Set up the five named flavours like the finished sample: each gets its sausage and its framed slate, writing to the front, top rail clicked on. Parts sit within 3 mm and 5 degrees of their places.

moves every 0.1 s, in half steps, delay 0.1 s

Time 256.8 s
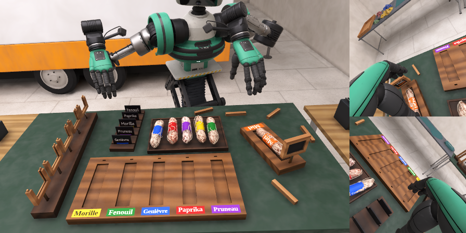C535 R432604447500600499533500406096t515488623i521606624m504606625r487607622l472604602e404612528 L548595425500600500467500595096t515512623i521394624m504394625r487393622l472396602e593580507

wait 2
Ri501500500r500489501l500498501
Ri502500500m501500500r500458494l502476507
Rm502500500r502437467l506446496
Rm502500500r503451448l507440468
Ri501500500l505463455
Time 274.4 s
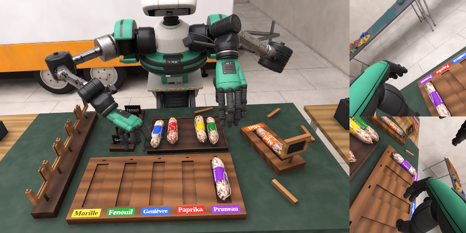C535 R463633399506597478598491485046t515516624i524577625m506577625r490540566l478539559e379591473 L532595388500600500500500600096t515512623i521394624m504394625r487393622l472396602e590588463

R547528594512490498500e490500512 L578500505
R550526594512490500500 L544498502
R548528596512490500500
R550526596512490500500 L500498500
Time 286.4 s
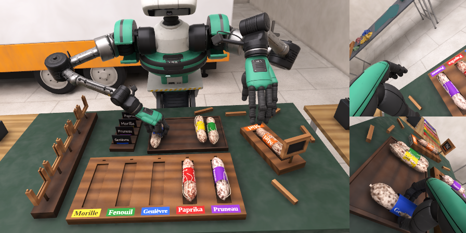C535 R473658445510600499599490489033t515522624i524571625m506571625r490540562l479539556e372597486 L545595388500600500500500600096t515512623i521394624m504394625r487393622l472396602e596589467

Rr500500497l500500498
hold
Rr500501497l500500498
R500494500
R500472500e496482500
R500446494r500501498l500501499
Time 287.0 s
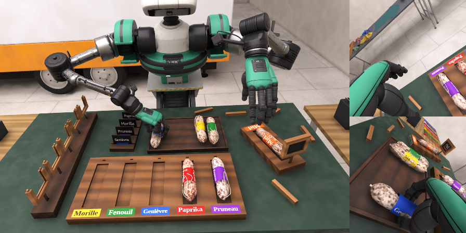C535 R473658445510600499599490489033t515522624i523571625m506571625r490541558l479539553e371596486 L545595388500600500500500600096t515512623i521394624m504394625r487393622l472396602e596589467

R503432468500498500500
R506436436500496500500
R508456404500496500500r499501499l500501499
R508478388502494500500
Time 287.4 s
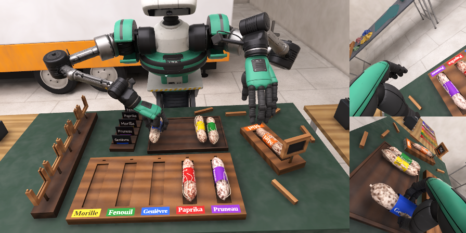C535 R473645437510600499599490491033t515522624i523571625m506571625r490542557l478540552e375593480 L545595389500600500500500600096t515512623i521394624m504394625r487393622l472396602e596589467

R508492380502494500500
R508496380500494500500e560506434
R508496382500496500500e566504436
R508496382500496500500e574504437
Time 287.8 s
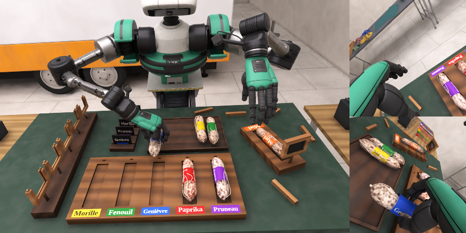C535 R475645413510600501599490495033t515522624i523571625m506571625r489542556l478541551e387595466 L545596388500600500500500600096t515512623i521394624m504394625r487393622l472396602e596589467

R508502382500496500500e584506441
R506510384498496500500e592506443
R504520402498496500500e590508453
R503526426e579508465
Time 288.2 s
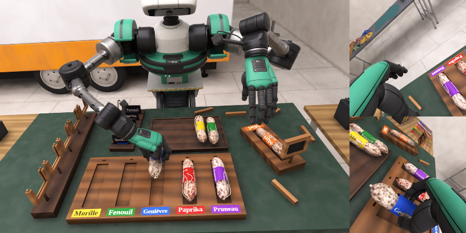C535 R477646389510599502599490498033t515522624i523571625m506571625r489542556l478541551e405597454 L545595388500600500500500600096t515512623i521394624m504394625r487393622l472396602e596589467

R502516458498498500500
hold
R498500500
hold
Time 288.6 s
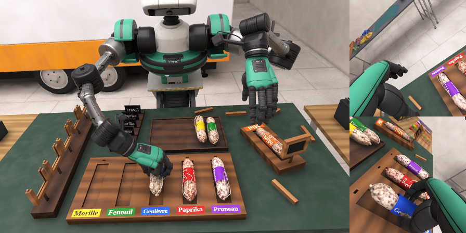C535 R477649382510599502599490499033t515522624i523571625m506571625r489542556l478541551e411597452 L545595388500600500500500600096t515512623i521394624m504394625r487393622l472396602e596589467

hold
hold
R500514500
R498528498500498500500
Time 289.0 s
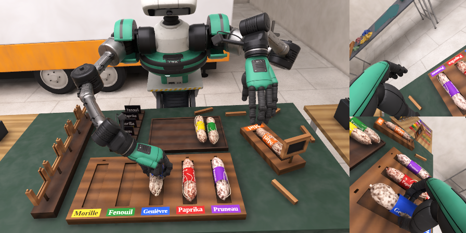C535 R477650382510600501600490499033t515522624i523571625m506571625r489542556l478541551e411598452 L545595388500600500500500600096t515512623i521394624m504394625r487393622l472396602e596589467

R498536500
R500530498
R500522500
R500514500t501513497i500494499m500494498
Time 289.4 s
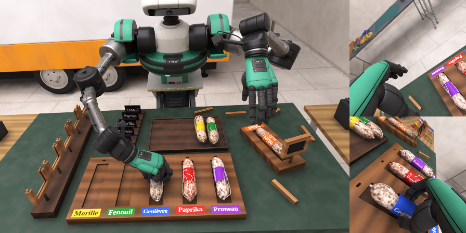C535 R477657382510599502600490500033t515522624i523571625m506571625r489542556l478541551e413601452 L545595388500600500500500600096t515512623i521394624m504394625r487393622l472396602e596589467

R500506500t500504499i500498499m500498499
Rt500499500i500501500m500501500
Rt500499500m500501500
Rt500499500
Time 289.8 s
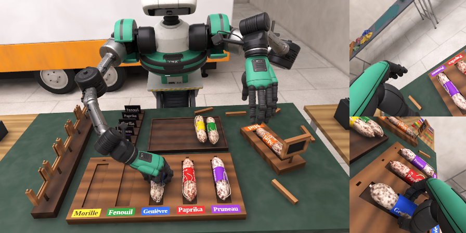C535 R477658381510600501600490500036t515521624i524572625m506573625r489542556l478541551e414601452 L545595389500600500500500600096t515512623i521394624m504394625r487393622l472396602e596589467

Rt500498500i500501500m500501500
Rt500496500i500503500m500503500
Rt500495501i500503500m500503500
Rt500494501
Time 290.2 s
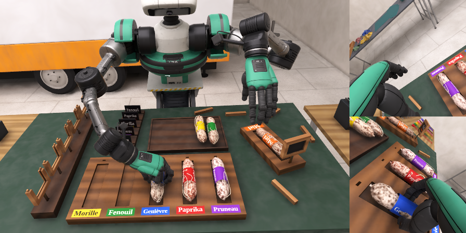C535 R477658381510600501600490500040t515521624i524575625m506575625r489542556l478541551e414601452 L545595389500600500500500600096t515512623i521394624m504394625r487393622l472396602e596589467

hold
R498504502t499494500
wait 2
Rt500495500
hold
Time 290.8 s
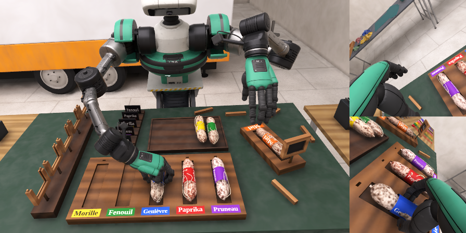C535 R477657382510600501600490500045t514516624i524576625m506576625r489542556l478541551e413601452 L545595389500600500500500600096t515512623i521394624m504394625r487393622l472396602e596589467

hold
Rt500503501i500495500m500495500r501498510l501498509
Rt500504501
Rt500505500i500495500m500495500
Rt500505500i500499500m500495500
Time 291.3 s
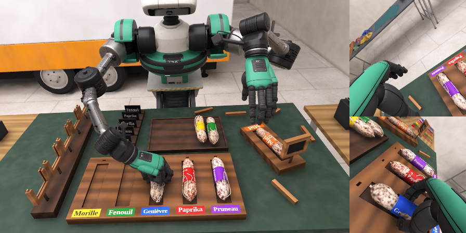C535 R477657382510600501600490500039t515518625i524571626m506572626r490540566l479539560e413601452 L545595389500600500500500600096t515512623i521394624m504394625r487393622l472396602e596589467

Rt500506500i500501500m500495500
Rt500502500m500500499
Rt501507498i500496499m500497498r500500499l500500499
Rt501514497i499492498m500494497r500500497l500500497
